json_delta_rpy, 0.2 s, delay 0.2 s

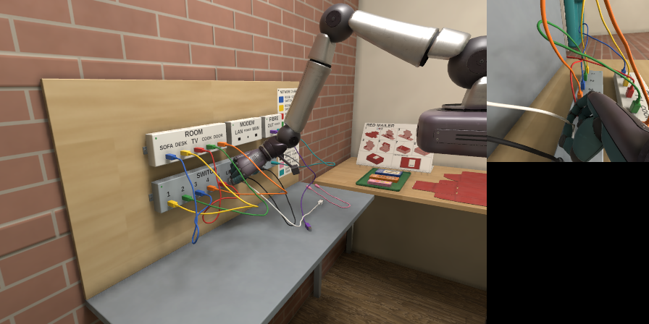R 653 185 984, 74 0 -67, -1 100 0, 0, tips 19 38 102, 20 50 104, 7 45 62, -10 42 56, -22 41 51. Base. Camera 57 868 1278, 61 -75 -24, -78 -62 -4

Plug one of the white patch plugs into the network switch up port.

{"arm": {"position": {"x": 2.1, "y": 0.1, "z": 0.0}}}
